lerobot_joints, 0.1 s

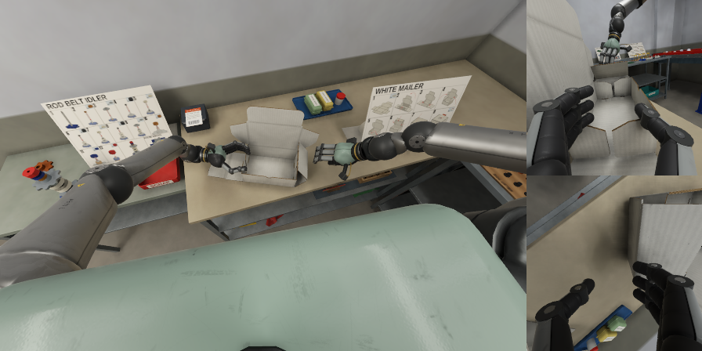R joints 99 87 -130 124 -30 -11 47, 453 -327 102, 43 34 -84, 27 84 48, 55, tips 0 -38 145, 23 35 146, 0 35 147, -23 35 146. L joints 57 19 -91 43 -45 77 91, 519 -11 93, -30 -95 0, -93 29 -22, 60, tips 0 39 145, 23 -38 147, 0 -38 147, -23 -37 147. Torso joints 838. Base. Head -11 62. Camera 115 -14 696, 46 -9 -88, -18 -98 0
{"right_j1.pos": 98.8, "right_j2.pos": 87.1, "right_j3.pos": -129.6, "right_j4.pos": 123.6, "right_j5.pos": -29.6, "right_j6.pos": -10.6, "right_j7.pos": 46.8, "right_grip.pos": 44, "right_thumb_x.pos": 0.0, "right_thumb_y.pos": -38.2, "right_thumb_z.pos": 144.8, "right_index_x.pos": 23.0, "right_index_y.pos": 35.1, "right_index_z.pos": 146.1, "right_middle_x.pos": 0.0, "right_middle_y.pos": 34.8, "right_middle_z.pos": 146.6, "right_ring_x.pos": -23.0, "right_ring_y.pos": 35.4, "right_ring_z.pos": 146.5, "left_j1.pos": 56.6, "left_j2.pos": 18.9, "left_j3.pos": -90.5, "left_j4.pos": 42.7, "left_j5.pos": -45.0, "left_j6.pos": 77.2, "left_j7.pos": 90.7, "left_grip.pos": 47, "left_thumb_x.pos": 0.0, "left_thumb_y.pos": 39.5, "left_thumb_z.pos": 144.9, "left_index_x.pos": 23.0, "left_index_y.pos": -38.2, "left_index_z.pos": 146.7, "left_middle_x.pos": 0.0, "left_middle_y.pos": -37.9, "left_middle_z.pos": 146.8, "left_ring_x.pos": -23.0, "left_ring_y.pos": -37.5, "left_ring_z.pos": 146.5, "t1.pos": 838.3, "forward.pos": 0.0, "left.pos": 0.0, "turn_left.pos": 0.0, "pan.pos": -10.6, "tilt.pos": 61.9}

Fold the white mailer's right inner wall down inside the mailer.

{"right_j1.pos": 93.6, "right_j2.pos": 85.4, "right_j3.pos": -127.3, "right_j4.pos": 122.0, "right_j5.pos": -25.6, "right_j6.pos": -10.1, "right_j7.pos": 46.2, "right_grip.pos": 43, "right_thumb_x.pos": 0.0, "right_thumb_y.pos": -37.9, "right_thumb_z.pos": 144.7, "right_index_x.pos": 23.0, "right_index_y.pos": 35.4, "right_index_z.pos": 146.0, "right_middle_x.pos": 0.0, "right_middle_y.pos": 35.5, "right_middle_z.pos": 146.7, "right_ring_x.pos": -23.0, "right_ring_y.pos": 36.1, "right_ring_z.pos": 146.6, "left_j1.pos": 56.1, "left_j2.pos": 18.8, "left_j3.pos": -91.2, "left_j4.pos": 42.1, "left_j5.pos": -44.2, "left_j6.pos": 77.4, "left_j7.pos": 90.0, "left_grip.pos": 52, "left_thumb_x.pos": 0.0, "left_thumb_y.pos": 45.8, "left_thumb_z.pos": 145.0, "left_index_x.pos": 23.0, "left_index_y.pos": -38.9, "left_index_z.pos": 146.4, "left_middle_x.pos": 0.0, "left_middle_y.pos": -38.2, "left_middle_z.pos": 146.9, "left_ring_x.pos": -23.0, "left_ring_y.pos": -35.8, "left_ring_z.pos": 146.4, "t1.pos": 835.8, "forward.pos": 0.1, "left.pos": 0.1, "turn_left.pos": 0.0, "pan.pos": -10.7, "tilt.pos": 61.9}
